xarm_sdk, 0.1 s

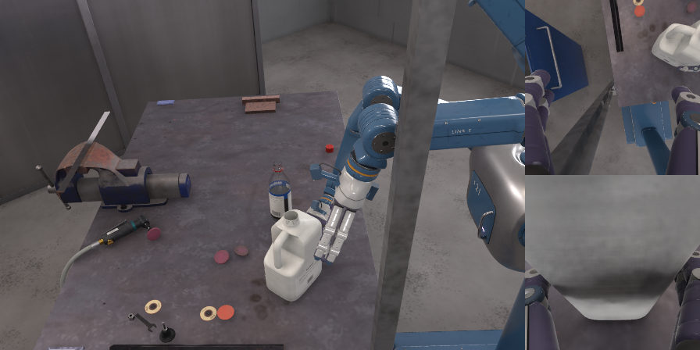R 622 -91 945, 54 73 -42, 80 -59 0, 126, tips 0 -75 146, 12 74 147, -12 74 147. L 573 225 1338, 34 0 -94, -21 -97 -8, 126, tips 0 75 145, 12 -74 147, -12 -74 147. Camera 637 849 1970, 7 -78 -62, -100 -3 -8
right.set_servo_cartesian([622.2, -90.6, 944.7, -179.4, -65.0, 53.0])
right.set_gripper_position(850)
right.move_thumb(0.0, -75.0, 145.5)
right.move_index(11.5, 73.8, 146.7)
right.move_middle(-11.5, 73.8, 146.7)
left.set_servo_cartesian([573.1, 225.1, 1338.1, -175.3, -19.3, -13.9])
left.set_gripper_position(850)
left.move_thumb(0.0, 75.2, 145.4)
left.move_index(11.5, -74.1, 146.5)
left.move_middle(-11.5, -74.1, 146.5)

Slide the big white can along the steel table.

right.set_servo_cartesian([622.1, -91.1, 944.8, -179.3, -65.1, 53.0])
right.move_thumb(0.0, -69.0, 145.5)
right.move_index(11.5, 67.7, 146.7)
right.move_middle(-11.5, 67.7, 146.7)
left.set_servo_cartesian([572.9, 225.0, 1338.2, -175.3, -19.4, -13.9])
